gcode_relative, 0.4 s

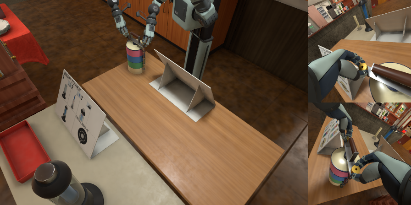R 527 -3 254, -33 16 -93, 42 91 1, 18, tips 12 22 104, 20 52 105, 6 52 105, -8 34 52. L 476 139 253, 37 -10 -92, -28 -96 -1, 17, tips 13 -23 104, 21 -52 105, 4 -53 105, -8 -34 50. Base. Camera 929 1106 979, -31 -55 -77, -89 46 2

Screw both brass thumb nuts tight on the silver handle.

T1 G91 G1 X-0.9 Y-2.4 Z0.6 A0.0 B0.2 C-40.1 S3.1
T1 M100 (thumb) 0.7 1.8 -0.4
T1 M100 (index) -0.1 -1.5 -0.5
T1 M100 (middle) -0.3 -0.9 -0.5
T1 M100 (ring) 0.0 0.0 -2.6
T2 G91 G1 X1.3 Y0.2 Z-0.5 A-0.5 B0.1 C-39.5 S1.5
T2 M100 (ring) 0.0 -0.5 -1.1
